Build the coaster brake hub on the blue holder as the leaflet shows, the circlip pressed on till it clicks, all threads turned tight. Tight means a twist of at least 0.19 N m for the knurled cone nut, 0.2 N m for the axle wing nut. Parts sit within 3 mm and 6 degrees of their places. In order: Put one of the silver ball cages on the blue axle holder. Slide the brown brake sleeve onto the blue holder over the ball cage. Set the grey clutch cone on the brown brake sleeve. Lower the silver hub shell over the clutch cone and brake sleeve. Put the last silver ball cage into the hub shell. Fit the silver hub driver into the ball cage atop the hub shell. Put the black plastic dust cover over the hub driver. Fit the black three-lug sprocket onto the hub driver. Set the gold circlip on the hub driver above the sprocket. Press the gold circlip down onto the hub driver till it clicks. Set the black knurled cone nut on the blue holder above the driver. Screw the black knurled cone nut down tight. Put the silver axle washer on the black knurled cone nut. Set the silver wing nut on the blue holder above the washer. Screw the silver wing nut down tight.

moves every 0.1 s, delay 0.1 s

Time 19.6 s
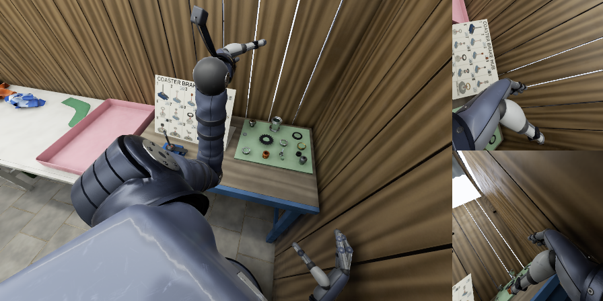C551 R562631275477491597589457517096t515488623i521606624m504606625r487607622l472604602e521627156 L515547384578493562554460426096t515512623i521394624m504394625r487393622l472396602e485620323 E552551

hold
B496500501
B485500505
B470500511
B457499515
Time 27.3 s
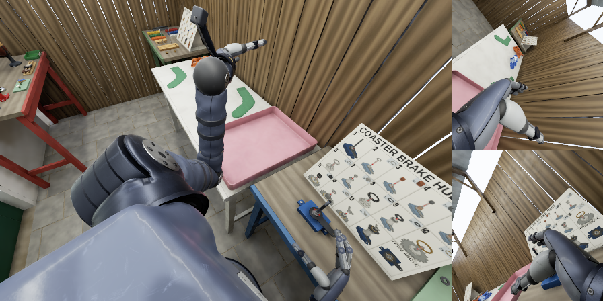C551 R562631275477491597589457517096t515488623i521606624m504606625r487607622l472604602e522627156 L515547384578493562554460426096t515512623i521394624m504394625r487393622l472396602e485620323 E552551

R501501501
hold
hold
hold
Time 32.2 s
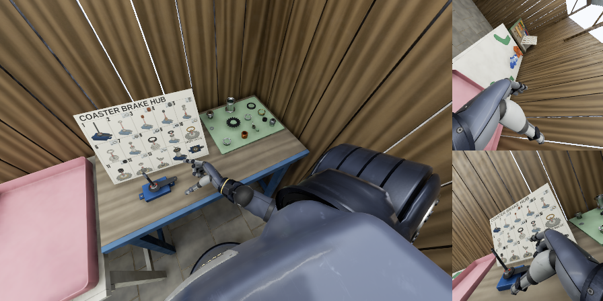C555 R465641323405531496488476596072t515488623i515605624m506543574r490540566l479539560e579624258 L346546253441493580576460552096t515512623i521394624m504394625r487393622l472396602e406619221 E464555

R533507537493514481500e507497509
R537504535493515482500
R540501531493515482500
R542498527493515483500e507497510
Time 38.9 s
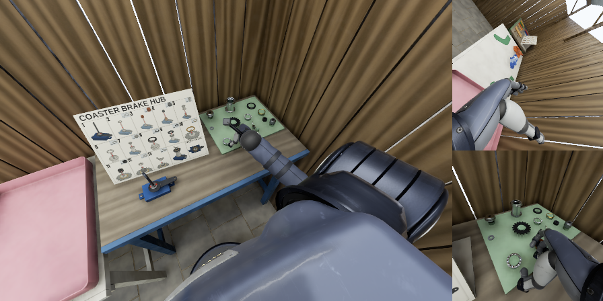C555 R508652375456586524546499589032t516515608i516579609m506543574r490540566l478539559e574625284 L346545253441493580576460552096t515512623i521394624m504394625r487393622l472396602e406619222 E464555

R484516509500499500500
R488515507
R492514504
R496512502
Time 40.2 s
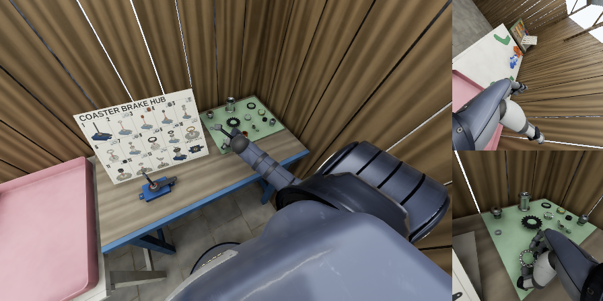C555 R500663379456587524545499589026t516518606i517575607m506543574r490540566l478539559e566628287 L346546253441493580576460552096t515512623i521394624m504394625r487393622l472396602e406619221 E464555

Ri500495501
Rt500498500i500499500
Rt500500499i501498499r500500499
Rt500504499i501496498m500500497r500500497l501500497
Rt500504499
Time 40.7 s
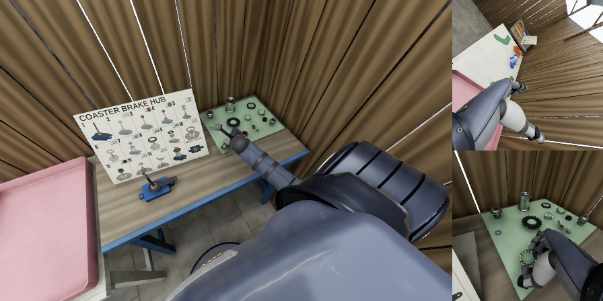C555 R500663379456587524545499589023t516520607i517571608m506543574r490540566l478539559e566628287 L346546253441493580576460552096t515512623i521394624m504394625r487393622l472396602e406619221 E464555

Rt500505498i500494498m500500497r500500497
Rt500505498m500500497r500500497l501500498
Rt500503499i500496499m500500497l500500498
Rt500502499m500500497r500501497l500500498
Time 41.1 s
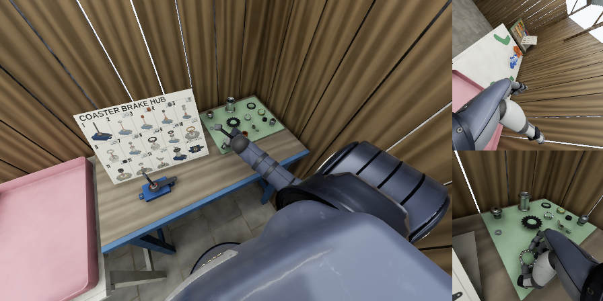C555 R500663379456587524545499589022t517520607i517571608m506543570r490540562l479539556e566628287 L346546253441493580576460552096t515512623i521394624m504394625r487393622l472396602e406619221 E464555

Rm500501498l500501499
R500500500
R500494500r500501500
R499487499
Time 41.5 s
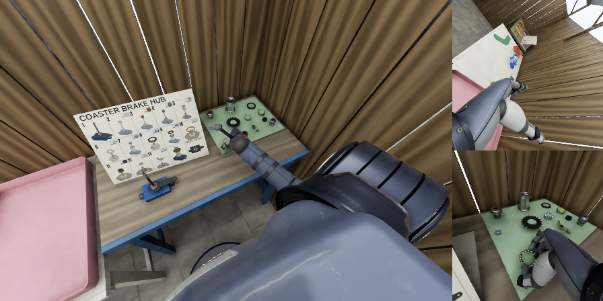C555 R500662379456587524545499589022t517520607i517571608m506544567r490541560l479540554e566628287 L346546253441493580576460552096t515512623i521394624m504394625r487393622l472396602e406619221 E464555

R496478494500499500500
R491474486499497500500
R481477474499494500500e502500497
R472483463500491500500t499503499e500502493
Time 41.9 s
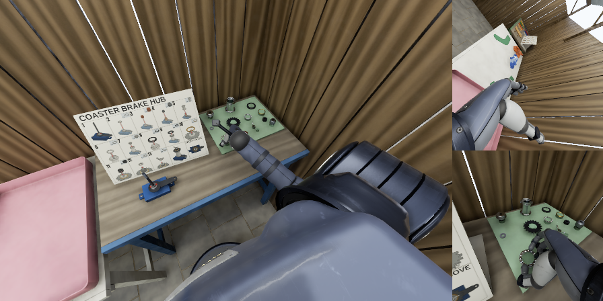C555 R497653374455587522542499591022t517521607i517571608m506544567r490541560l479540554e567628287 L346546253441493580576460552096t515512623i521394624m504394625r487393622l472396602e406619221 E464555

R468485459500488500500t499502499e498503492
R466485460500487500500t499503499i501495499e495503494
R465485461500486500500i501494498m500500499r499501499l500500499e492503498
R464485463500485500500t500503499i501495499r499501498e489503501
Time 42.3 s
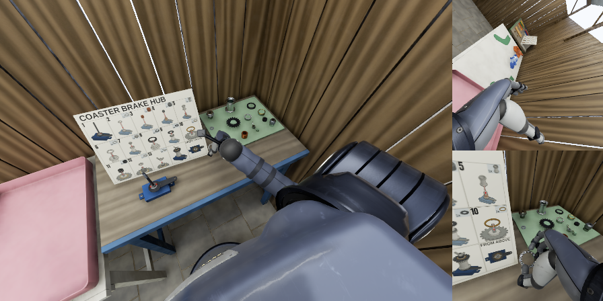C555 R482646357452587514526499597020t516522606i517569607m506544567r490541560l479540554e565629284 L346546253441493580576460552096t515512623i521394624m504394625r487393622l472396602e406619222 E464555

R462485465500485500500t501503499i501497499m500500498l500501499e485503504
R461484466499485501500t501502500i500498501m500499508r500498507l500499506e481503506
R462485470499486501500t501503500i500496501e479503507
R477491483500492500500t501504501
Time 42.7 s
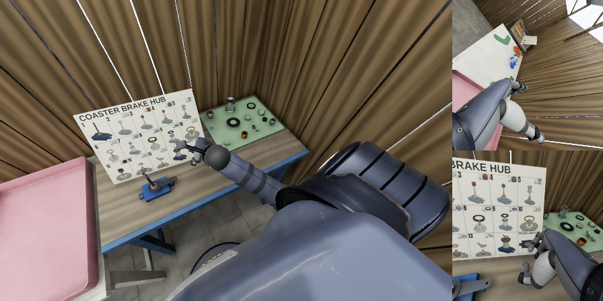C555 R466639341450587503503499600014t517525606i518564607m506543570r490540562l478540557e559630285 L346545253441493580576460552096t515512623i521394624m504394625r487393622l472396602e406619221 E464555

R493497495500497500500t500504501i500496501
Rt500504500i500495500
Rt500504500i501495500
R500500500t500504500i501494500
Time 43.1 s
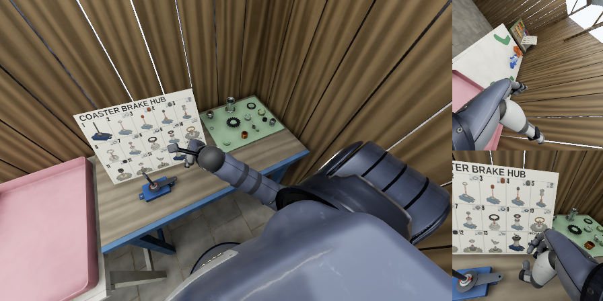C555 R462638338450587500498499600006t517530606i518560608m506543574r490540566l478539560e555631287 L346546253441493580576460552096t515512623i521394624m504394625r487393622l472396602e406619221 E464555

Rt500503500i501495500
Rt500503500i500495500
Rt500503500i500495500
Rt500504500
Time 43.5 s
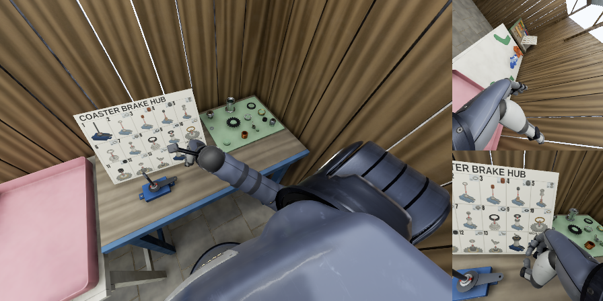C555 R461638338450587500498499600000t517534607i519554608m506543574r490540566l478539560e555631287 L346546253441493580576460552096t515512623i521394624m504394625r487393622l472396602e406619221 E464555

R501500500t500500499i499505500
R507504503500502499500t500491500i498516499
R514509507500504498500t499482501i498521499
R524516512500506496500t498481503i497521501
